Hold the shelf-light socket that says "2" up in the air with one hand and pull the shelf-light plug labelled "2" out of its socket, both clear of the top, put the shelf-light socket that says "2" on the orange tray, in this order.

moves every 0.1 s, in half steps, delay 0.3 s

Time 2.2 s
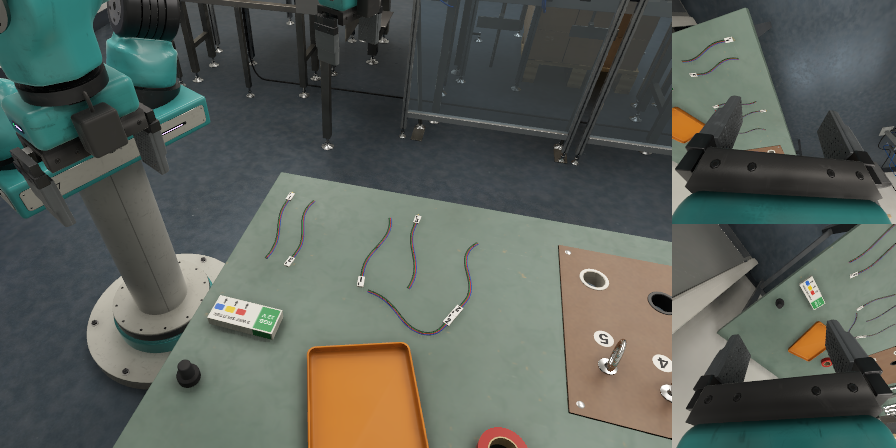C544 R442576340500600499565501576094 L505586442500600500565500576094

hold
R502500501502502501500 L504502495501502498500
R506502502504508499495 L506506485501506498490
R515506505508516500500 L513516469500514494500
R525508507513524500490 L524524449501524490483
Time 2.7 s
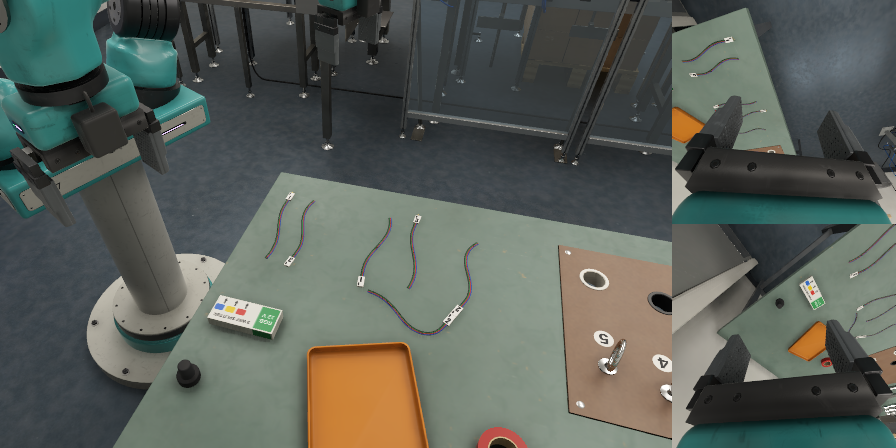C544 R442576340500600500566500575094 L505586442500600500566500576094

R533510510517534499500 L531532430501532488500
R536510511521542498494 L536536419500536485488
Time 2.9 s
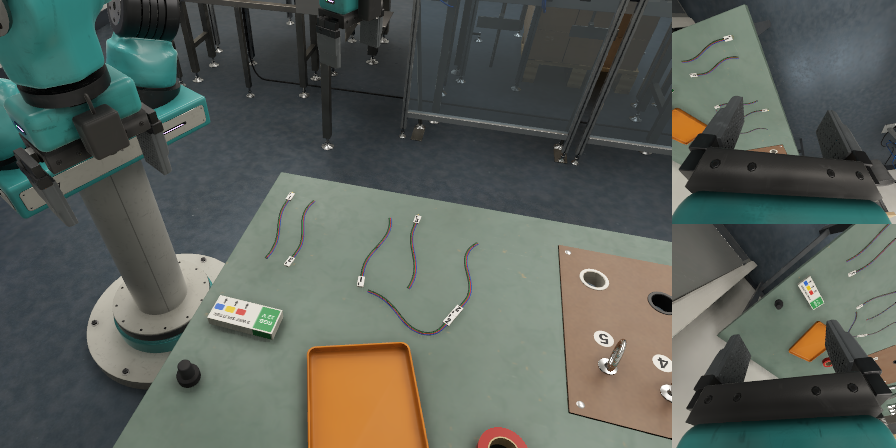C544 R444577341500600502570498572089 L507587439502600500569498572084

R542512512523544499500 L541540412499540483500
R543512511523544499495 L539540409499540481488
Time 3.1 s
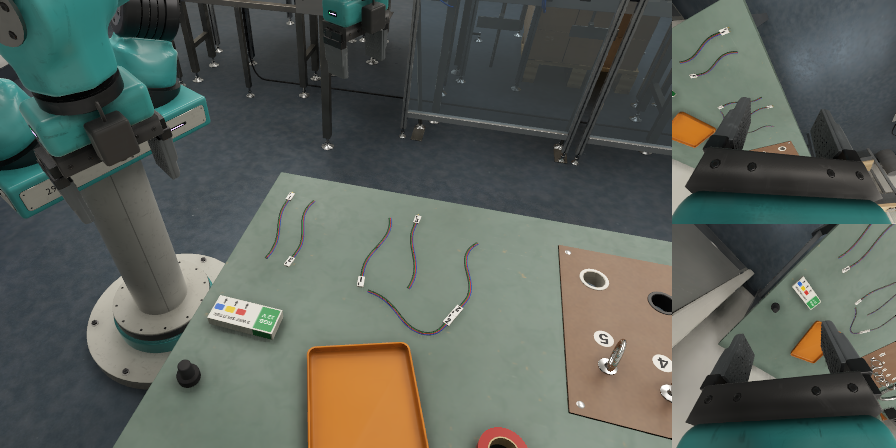C544 R447578342501600509578493562084 L510591431506600501577495563074

R543510511523544499500 L539540411501540482500
R543510511525544499494 L541540410501542482488
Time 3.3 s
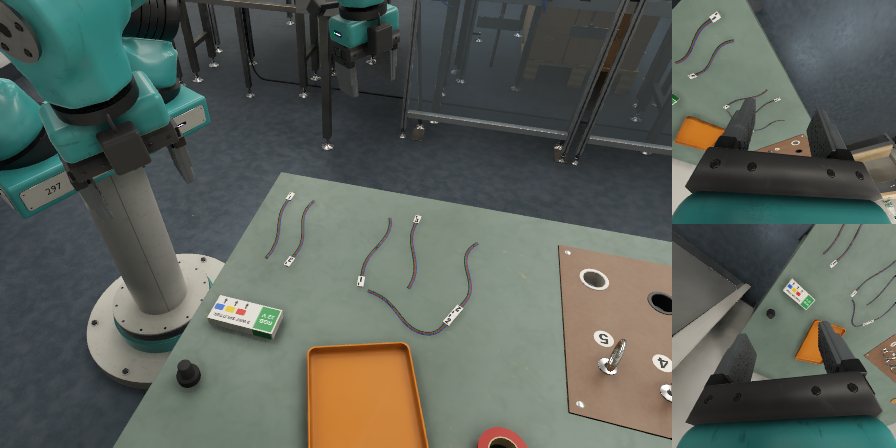C544 R452579344504598517588488547078 L515595422513599499585490551063

R544512513525544499500 L541540410499540483500
R545512511524546497495 L540540408499540483489
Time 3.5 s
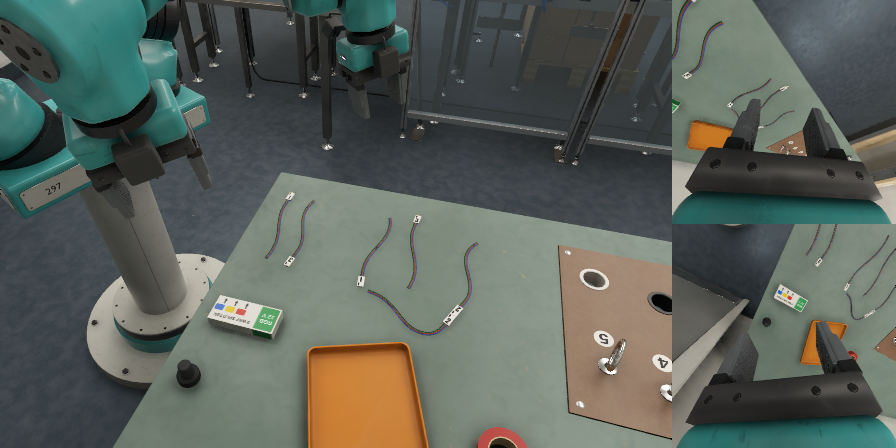C544 R457580345508597525594484530073 L519600412519598498591483537053

R545510511524546497500 L540540408499542481500
R543510509523544499494 L540540408499542481489
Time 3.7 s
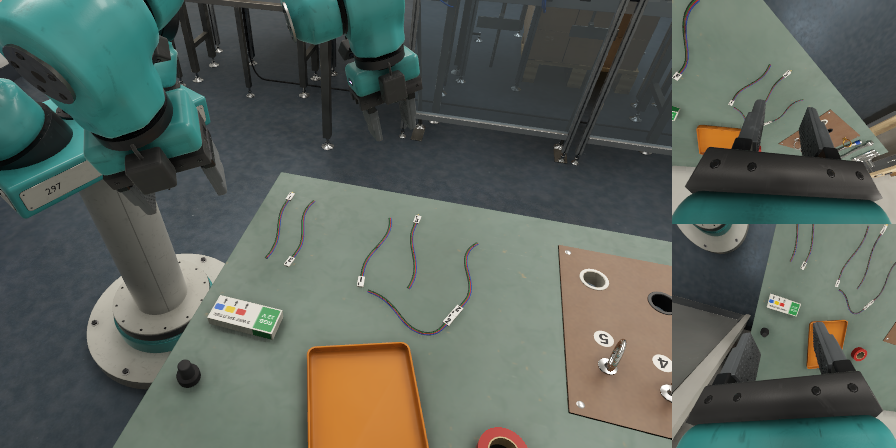C544 R462582346513594532598482512067 L524604402524597494595478523042

R543510509523544499500 L539538409499540481500
R543510509523544499495 L540538408499540481488
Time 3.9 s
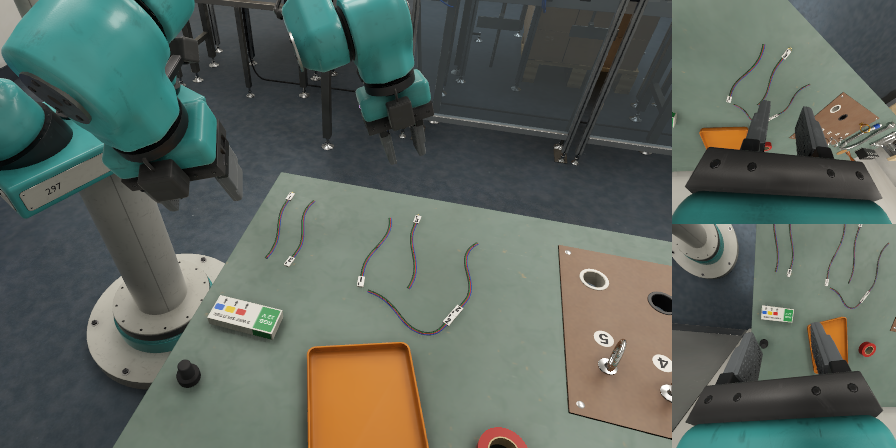C544 R467583347521590537598481492062 L528609392529595490596471507033

R545510509523544499500 L540538408499540483500
R546510507524546497494 L540540408501540484493
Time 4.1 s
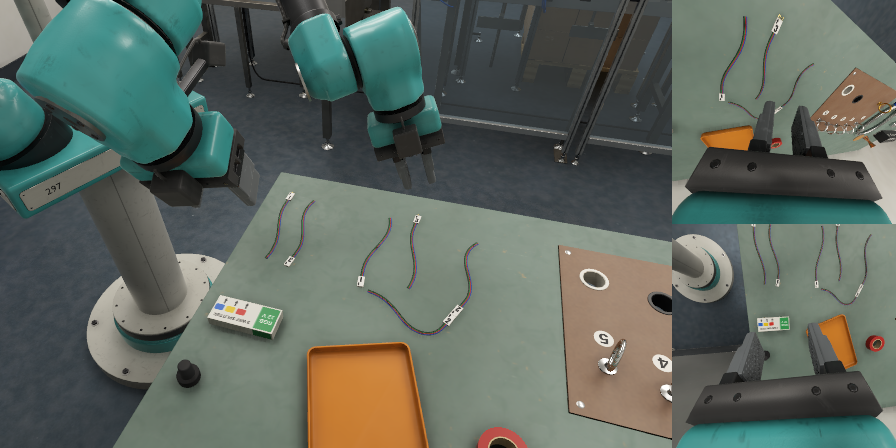C544 R471584348527587541595482474056 L533613382534593486593465493023

R543508509524544497500 L535536417501538484500
R541510508521542498500 L531536424499536483500
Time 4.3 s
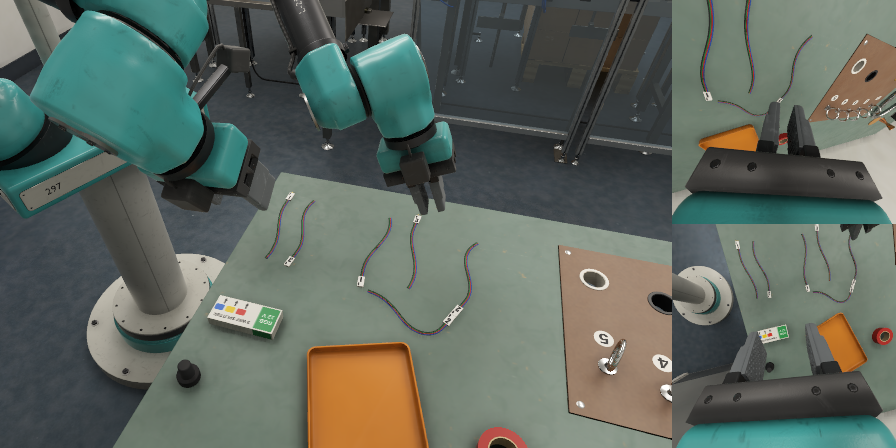C544 R477585350535583544589485457050 L537617372537591480589460479012

R539510508519538499496 L529536436498532485495
R534508504519534499500 L523542450500528487500
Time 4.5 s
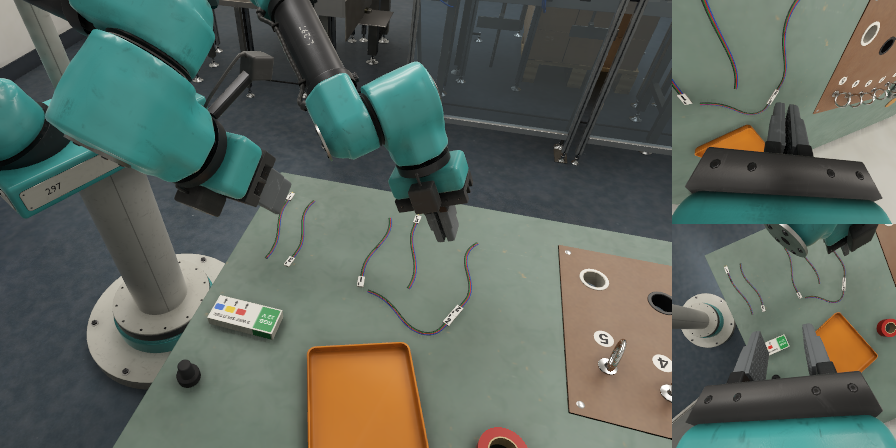C544 R481586350543578544580489441044 L541621362538589476582455466004

R528506504515528498500 L517546465499522489500
R518502503509520498500 L513546479498518491500
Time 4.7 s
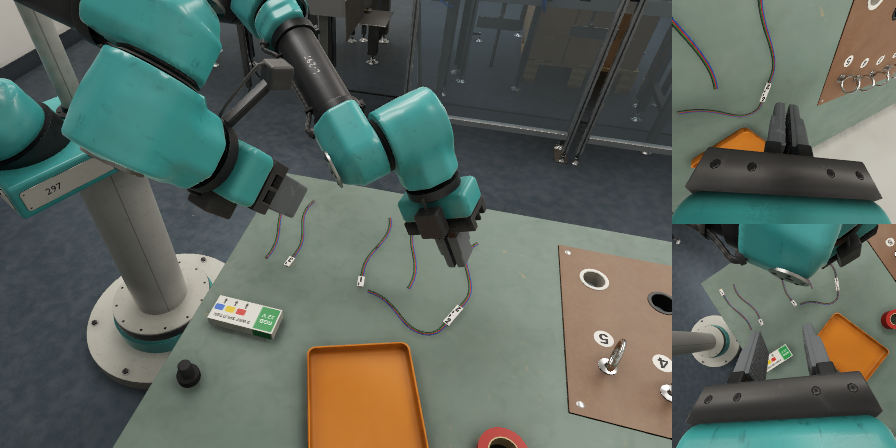C544 R486587351550575543570494429040 L545625355540587470575451456000

R510502501504512499500 L510538488500514494500
R504500499502504499500 L506526495501508496500
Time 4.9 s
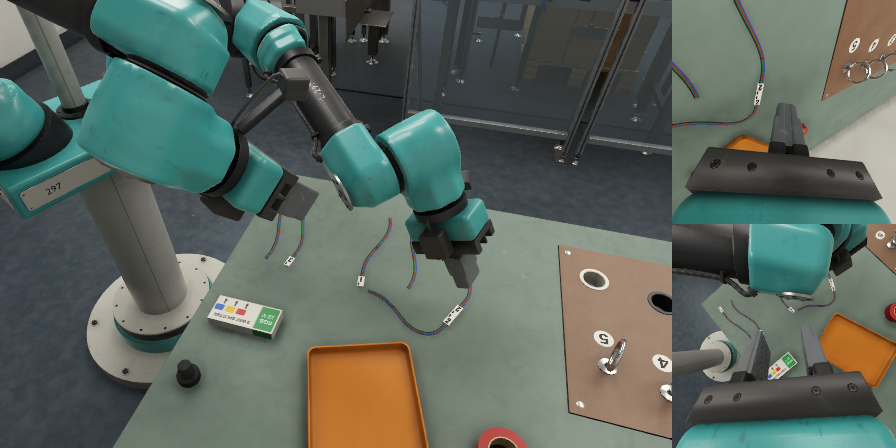C544 R489588352555572542562498421040 L546631351540585467569448449000

L501514496501504498500
hold
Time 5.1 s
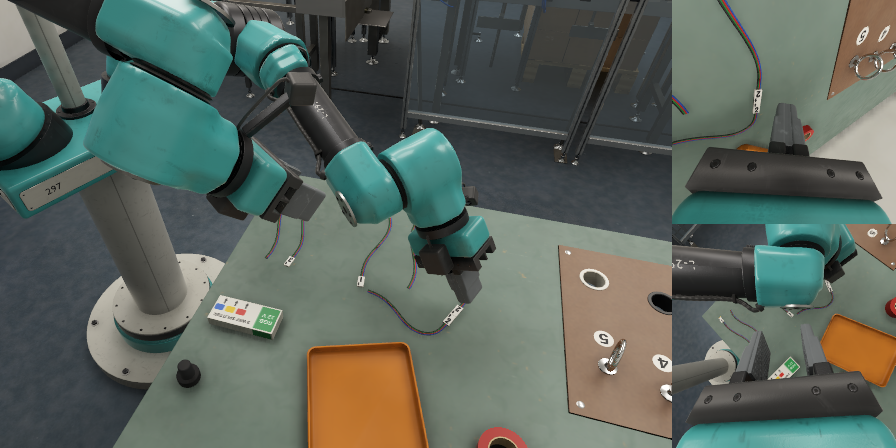C544 R490588352557571540558500418040 L548635350540584465564446445000

L500502500
hold
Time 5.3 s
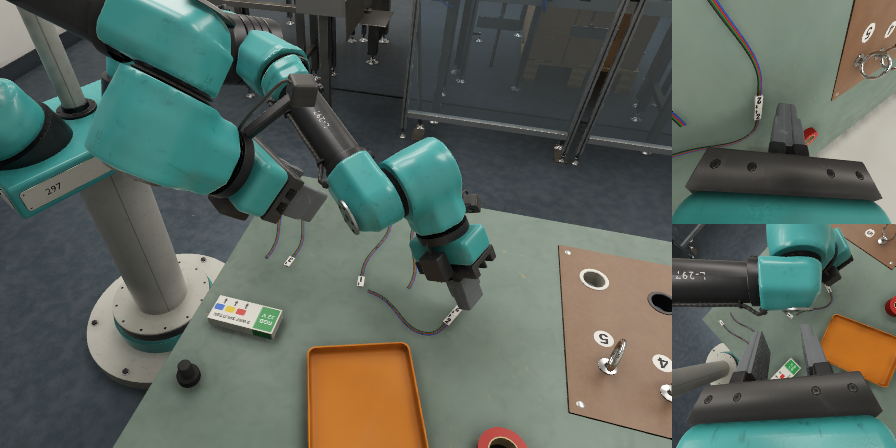C544 R490588352558571541558500418040 L548637350541584464563446444000

hold
L501502498
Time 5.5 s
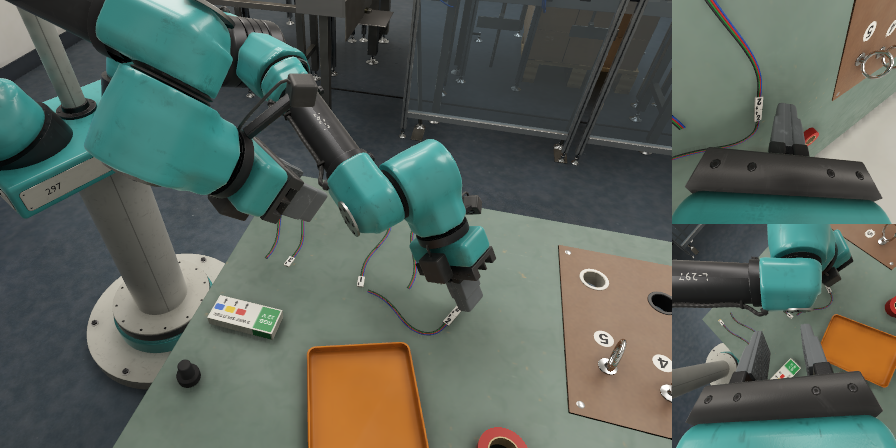C544 R490588352558571541558500418040 L548637349541584464563446444000

L501506498498502499500
L499510498
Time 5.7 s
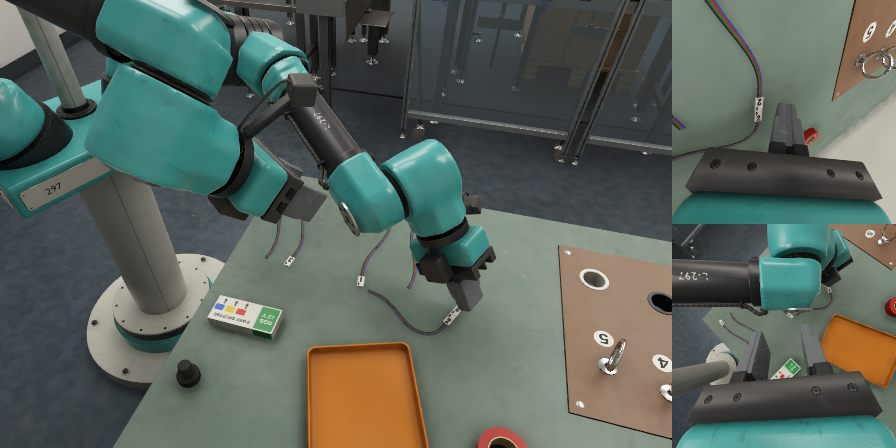C544 R490588352558571541558500418040 L548637350541584464563446444000

L501508498
L499512498499500498500
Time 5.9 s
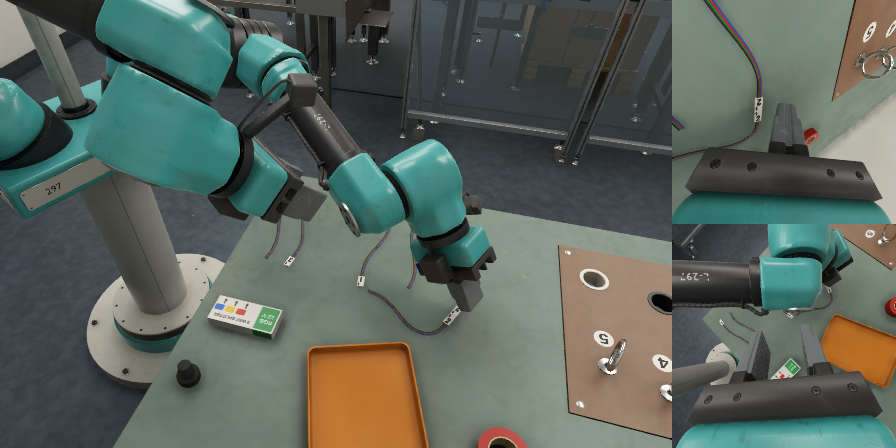C544 R490588352558571541558500418040 L548638349540584463562445444000

L501510498
L501508498
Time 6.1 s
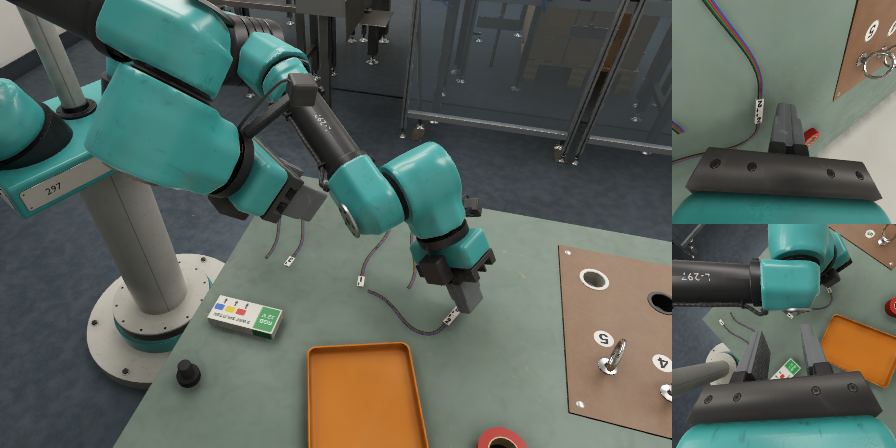C544 R490588352558571541558500418040 L548639349540584463562445444000

L499512498500502500500
L501510498
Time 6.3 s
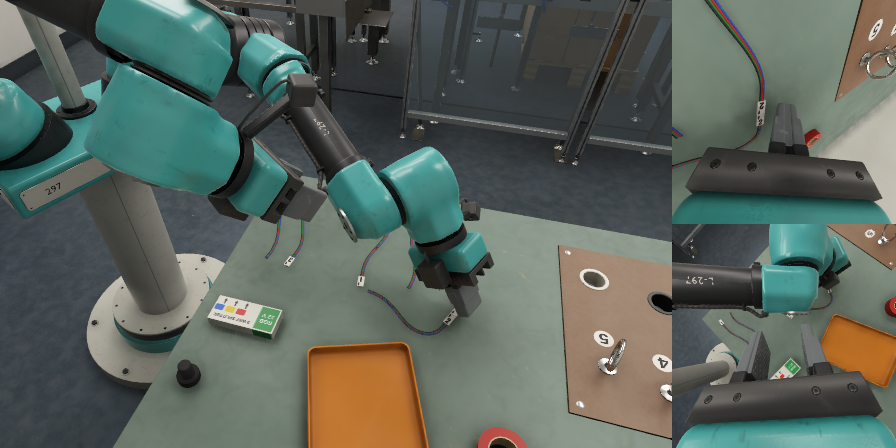C544 R490588352558571541558500418040 L548640349542583463562444444000

L501510498
L500510500
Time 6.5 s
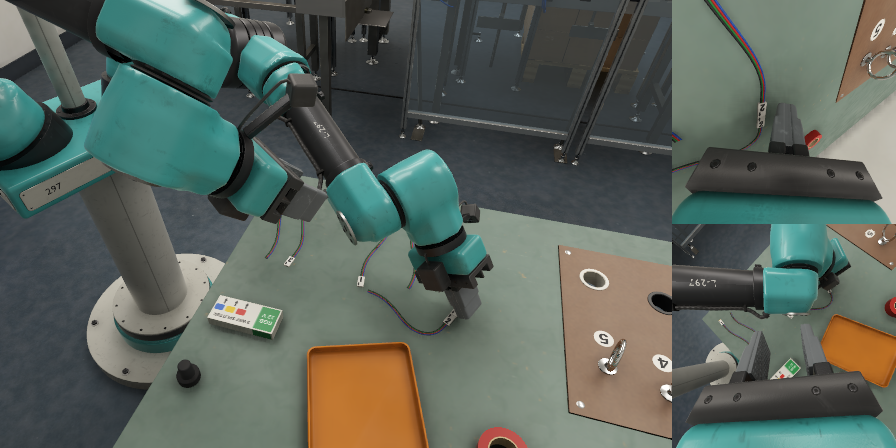C544 R490588352558571541558500418040 L548641349541583462561444444000

L500510500
L500508500
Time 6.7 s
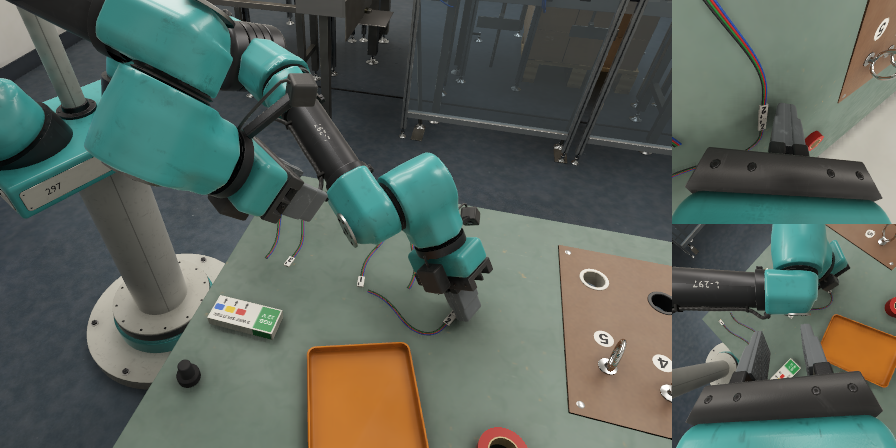C544 R490588352558571541558500418040 L548642348541583462561444444000

L500508500
L502508501
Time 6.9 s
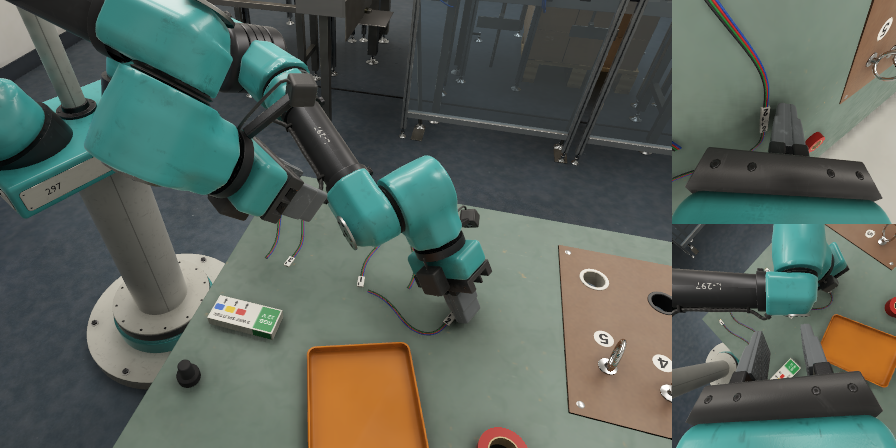C544 R490588352558571541558500418040 L548643348541583462561444444000

L500508500
L500500500
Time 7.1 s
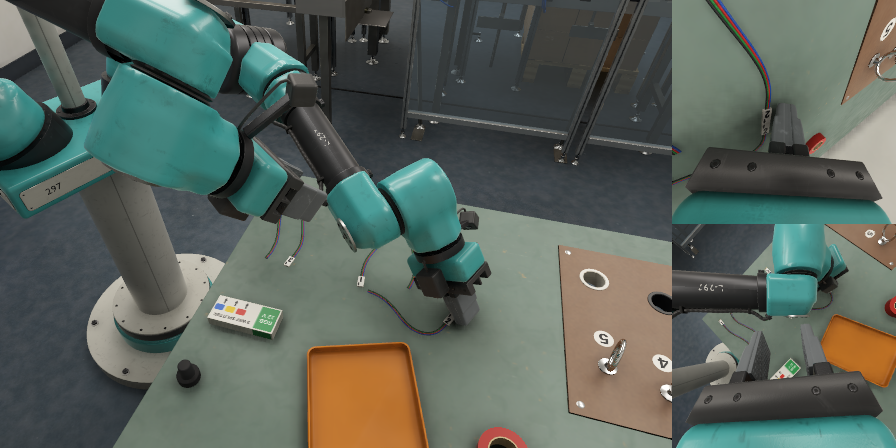C544 R490588352558571541558500418040 L548644348541583462561444444000

hold
hold
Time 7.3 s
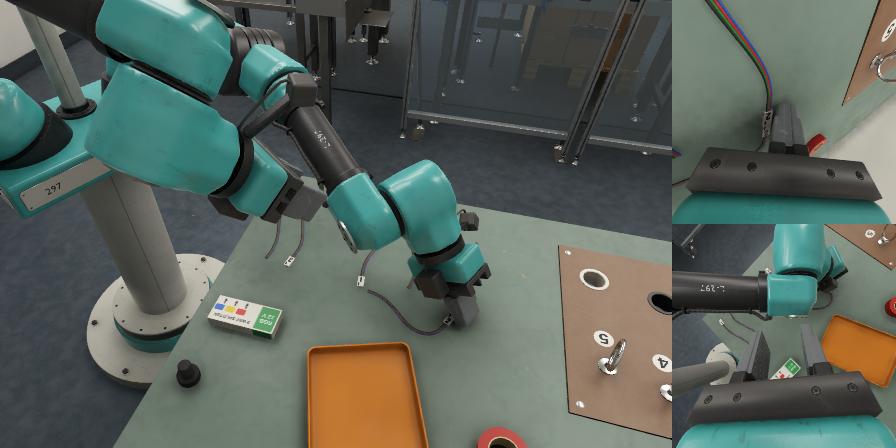C544 R490588352558571541558500418040 L548644348541583462561444444000

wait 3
L499500504
L497502510501500502500
L497502518505500506500
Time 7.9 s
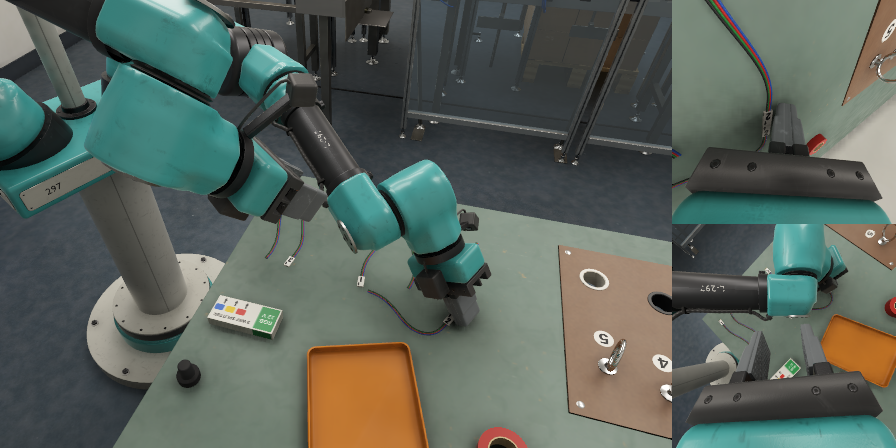C544 R490588352558571541558500418040 L548644348541583462561444444000

L495502526508498509500
L492504533511496512500
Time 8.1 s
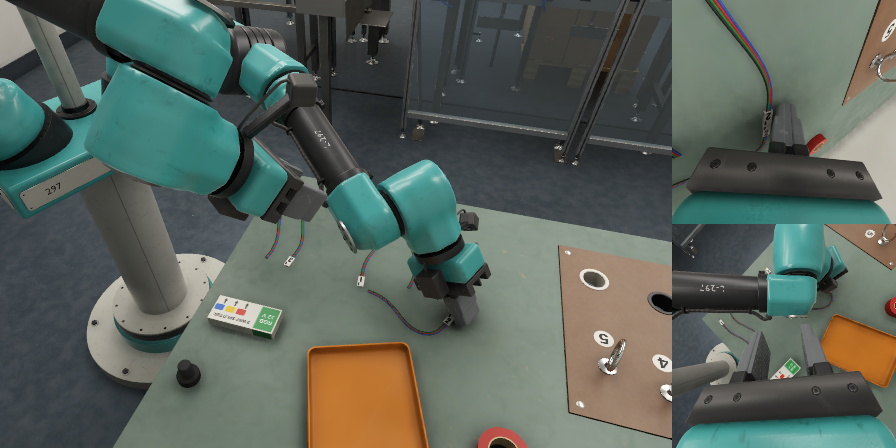C544 R490588352558571541558500418040 L547644349541583462561444444000

L491504539513498512500
L490504541513498514500
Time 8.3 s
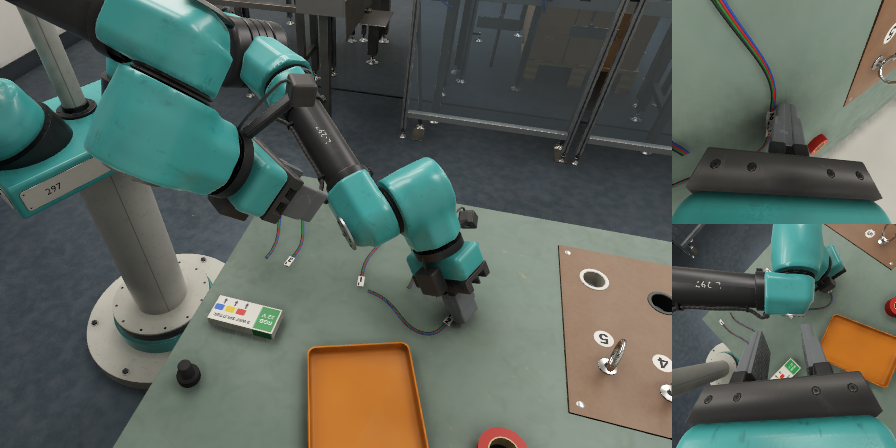C544 R490588352558571541558500418040 L547644351539585464562447443000

L489504543513496514500
L488504540513498514500
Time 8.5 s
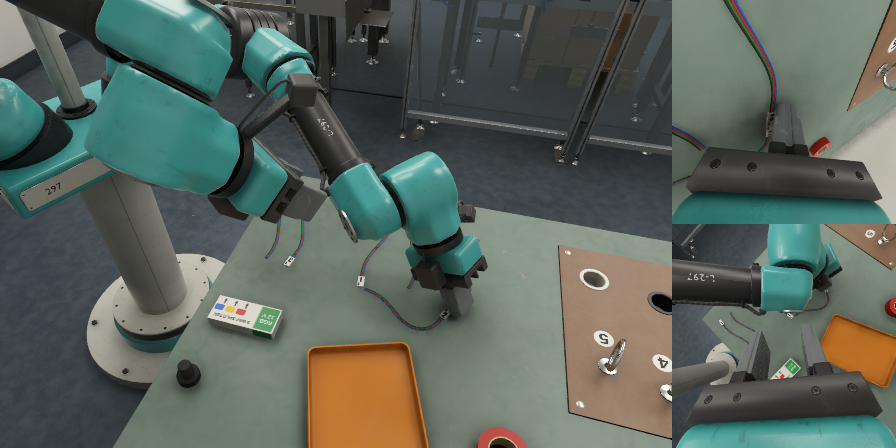C544 R490588352558571541558500418040 L546644355536588468566452442000

L490504541513498514500
L492504535511498512500
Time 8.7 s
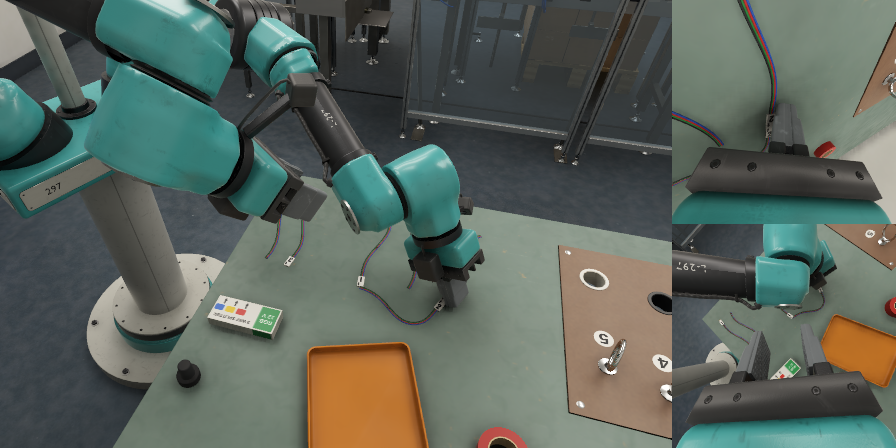C544 R490588352558571541558500418040 L545645359531591472569458440000

L491504529510498509500
L494504521507498506500
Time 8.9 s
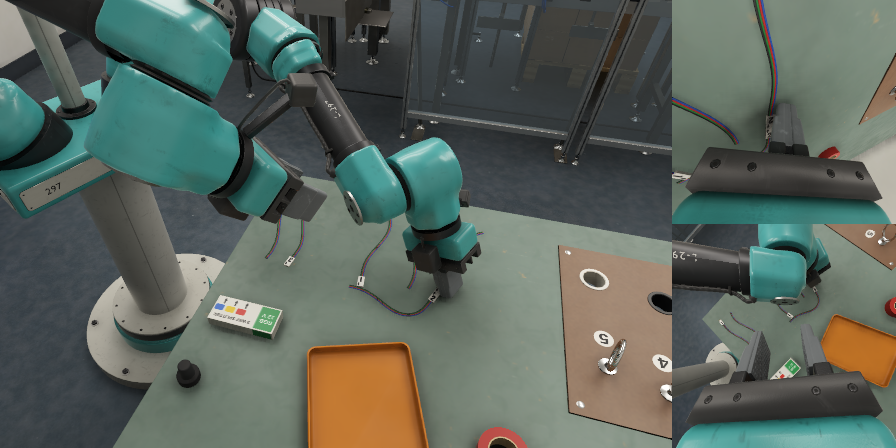C544 R490588352558571541558500418040 L543645364527594477571465439000

L496504513505498506500
hold
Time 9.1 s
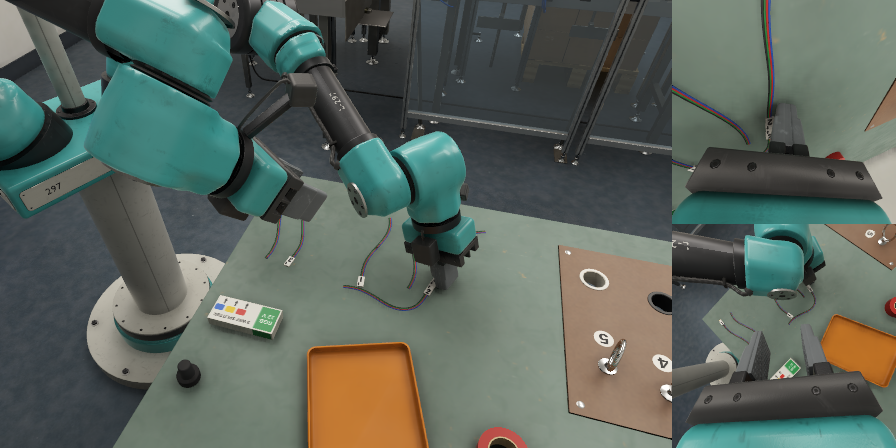C544 R490588352558571541558500418040 L543645367523595480573470439000

hold
hold
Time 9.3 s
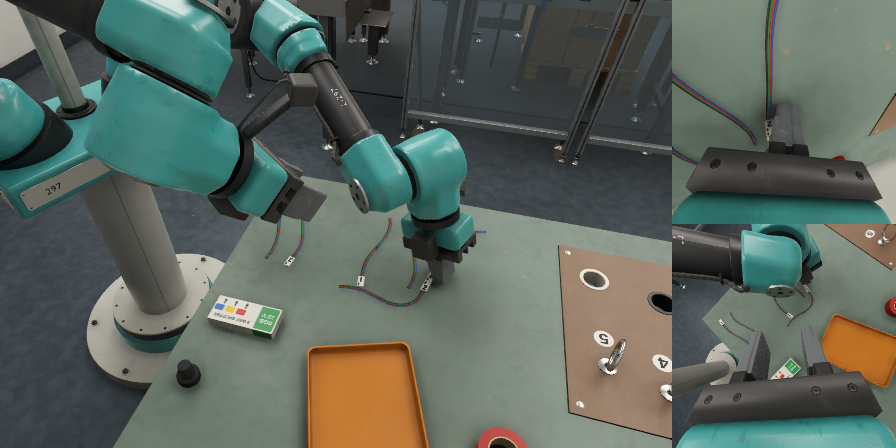C544 R490588352558571541558500418040 L542645369521596482574472439000

L499494502500500500510
L499486502502500501521
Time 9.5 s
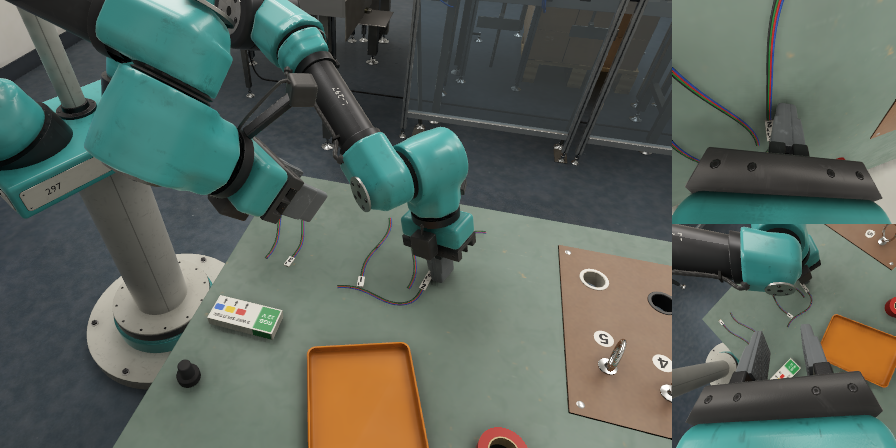C544 R490588352558571541558500418040 L542645369520596483574474439000

L497482503505496506500
L490486505507490511530
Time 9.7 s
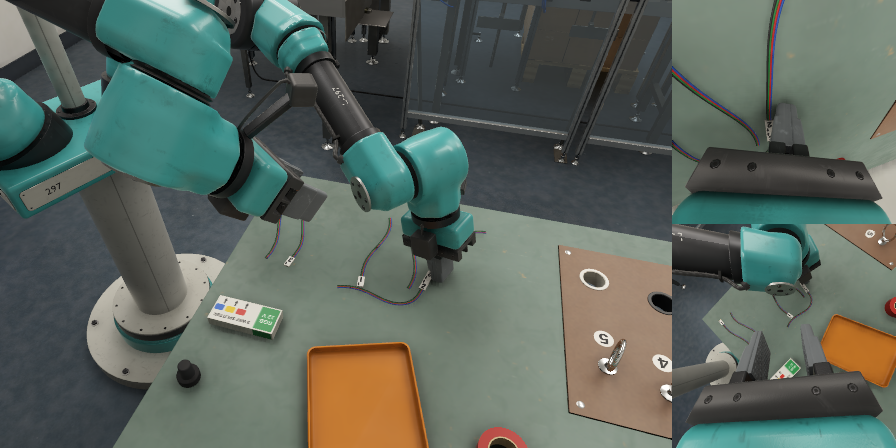C544 R490588352558571541558500418040 L542645370520596483574474439000

R500500500 L486492511510484515500
L486496513514482517521
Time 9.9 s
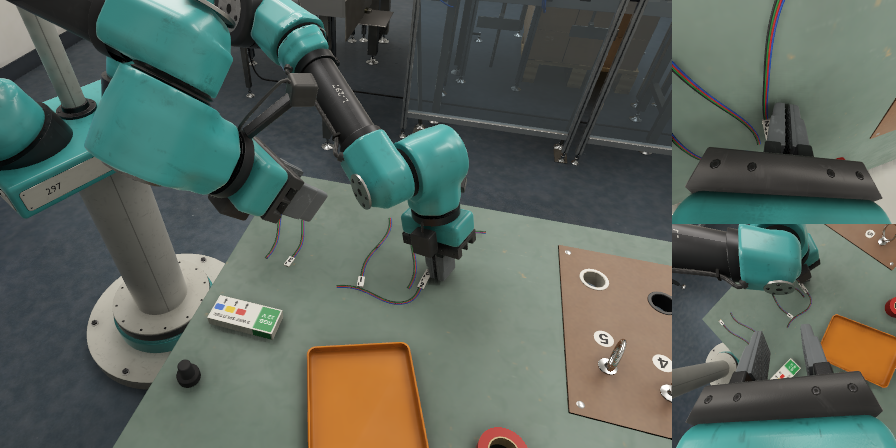C544 R490588352558571541558500419040 L542643370519597484575475439013

L488498511513486514500
L489498507507492511500
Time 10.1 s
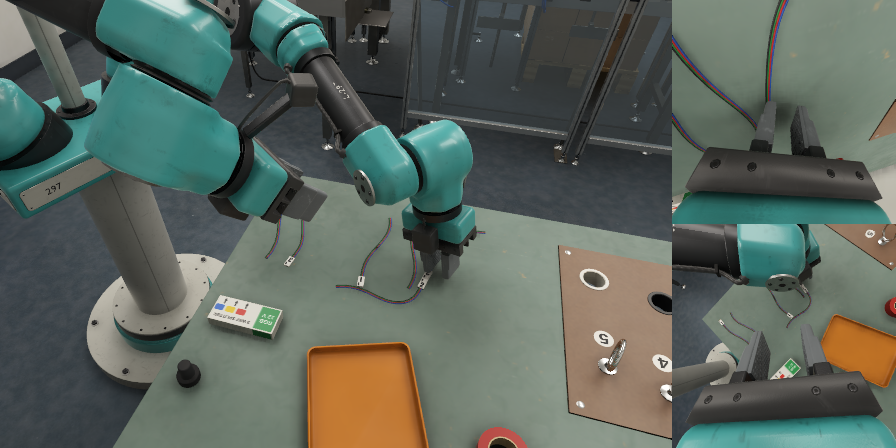C544 R490588352558571541558500418040 L540642371515598488579481442031

L494500505505496506500
L499500502501498502500
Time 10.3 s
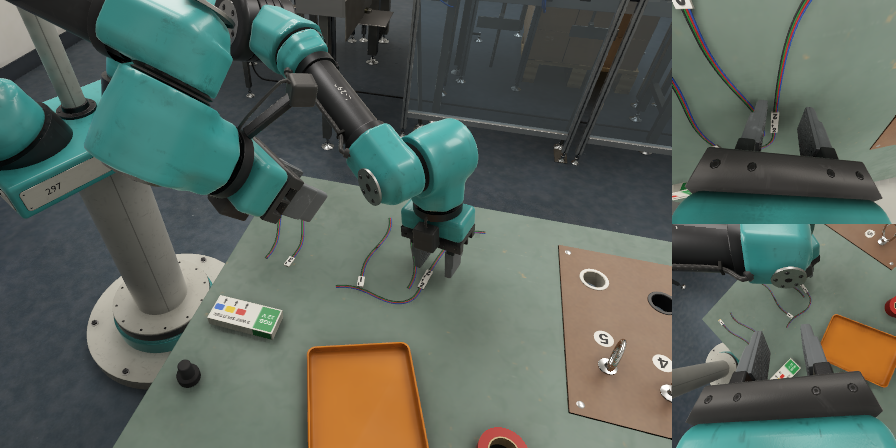C544 R490588352558571541558500418040 L539642372510599494584489446048

hold
hold
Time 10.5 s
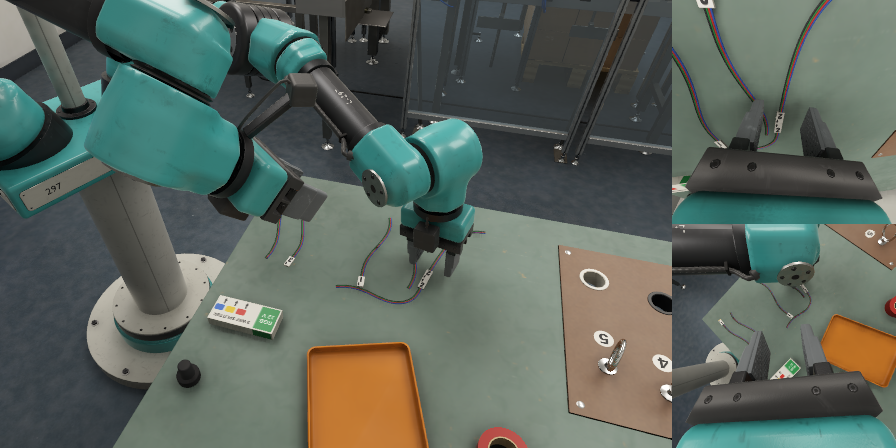C544 R490588352558571541558500418040 L538641373506600496585492448048

L501500498500500500469
L501502498
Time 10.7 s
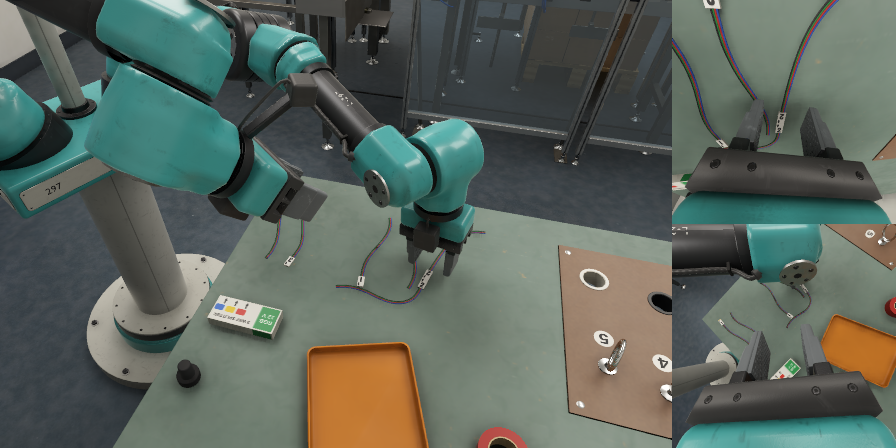C544 R490588352558571541558500418040 L538642373506600496585493449048

L501506498501498498500
L500506500
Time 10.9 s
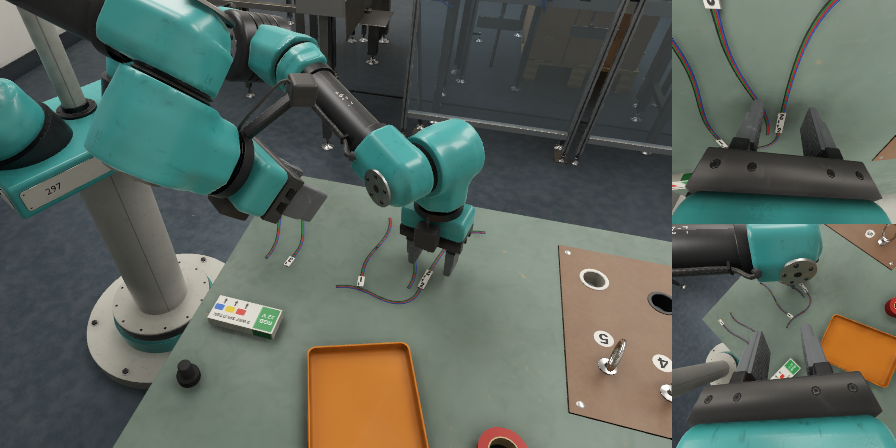C544 R490588352558571541558500418040 L538641373506600496585493449048

L500506500
L502506499
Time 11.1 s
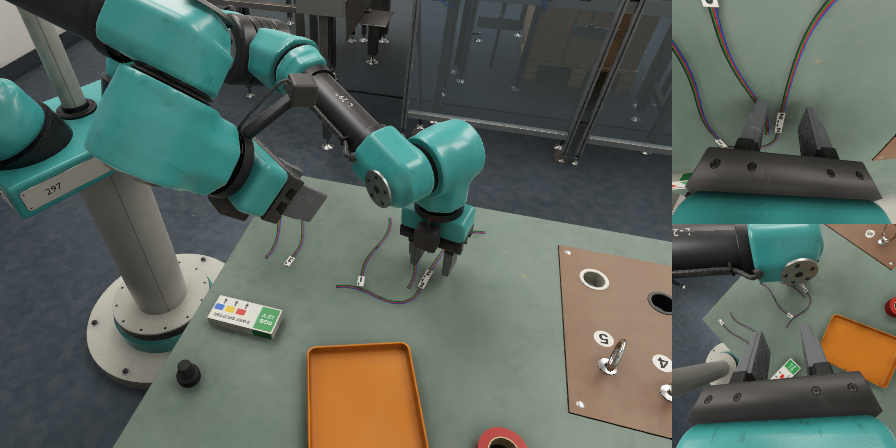C544 R490588352558571541558500418040 L538642373506600496586493449032

L502508499500498500500
L500508500
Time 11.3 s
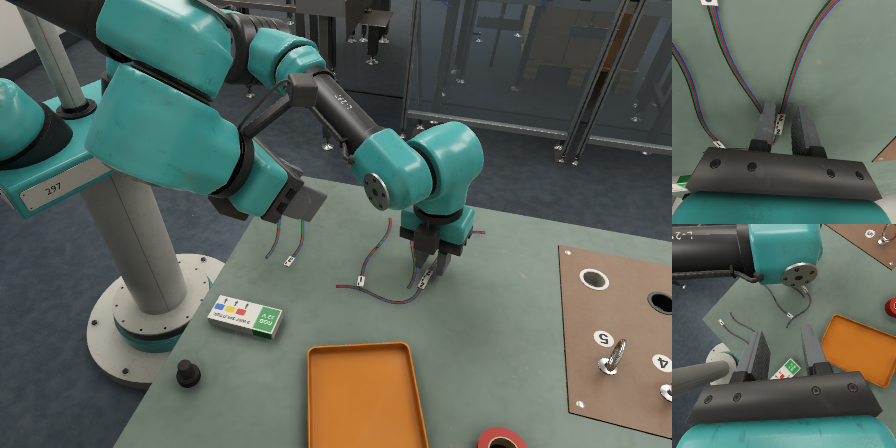C544 R490588352558571541558500418040 L538643373506600497586493449017

L500506500
L500504500
